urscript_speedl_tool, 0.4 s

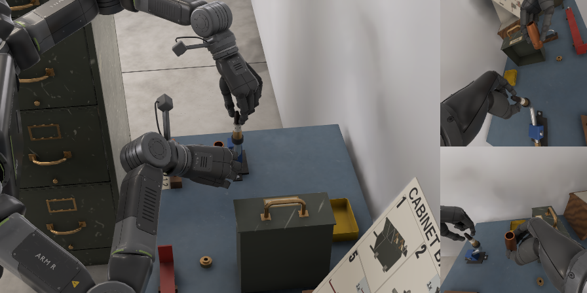R -31 956 1127, 12 70 71, 98 0 -17, 20, tips 15 29 125, 21 64 125, 4 64 125, -12 59 122, -28 61 110. L 8 975 1302, -1 100 0, -61 0 80, 9, tips 15 -30 124, 15 -64 125, 6 -44 73, -10 -40 66, -22 -39 59. Base. Camera 1185, -2 63 77, 100 3 0

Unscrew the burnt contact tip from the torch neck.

speedl(in_tool([0.000, 0.000, 0.000, 0.00, 0.00, 0.00]), a=5) # right
rq_move(242) # right
set_thumb([0.000, 0.000, 0.000]) # right
set_index([0.000, 0.000, 0.000]) # right
set_middle([0.000, 0.000, 0.000]) # right
set_ring([0.000, 0.000, 0.000]) # right
set_little([0.000, 0.000, 0.000]) # right
speedl(in_tool([-0.001, 0.000, 0.002, 0.00, -0.01, 1.89]), a=5) # left
rq_move(230) # left
set_thumb([0.000, 0.000, 0.000]) # left
set_index([0.000, 0.000, 0.000]) # left
set_middle([0.000, 0.000, 0.000]) # left
set_ring([0.000, 0.000, 0.000]) # left
set_little([0.002, 0.000, 0.002]) # left
set_base([0.000, 0.000, 0.000])
